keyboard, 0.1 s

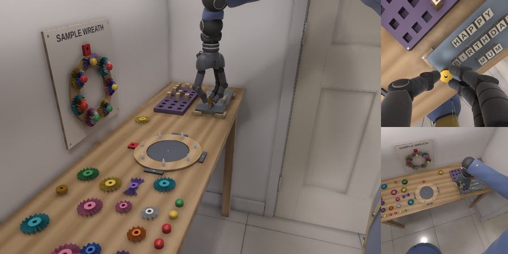R 72 404 1065, 0 100 0, 89 0 46, 15, tips 0 -19 177, 15 18 178, -15 18 178. Base. Camera 478, 0 45 89, 100 0 0

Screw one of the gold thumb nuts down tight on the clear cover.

> w1 e10 x14
